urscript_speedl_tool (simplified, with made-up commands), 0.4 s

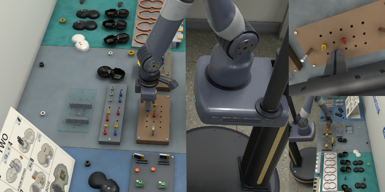R 17 1049 908, -2 100 -1, -7 -1 -100, 2. Base. Camera 1902, 0 74 67, 100 0 0

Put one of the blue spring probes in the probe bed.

speedl(in_tool([0.000, 0.000, 0.006, 0.00, 0.01, 0.02]), a=5)
rq_move(226)
set_base([0.000, 0.000, 0.000])
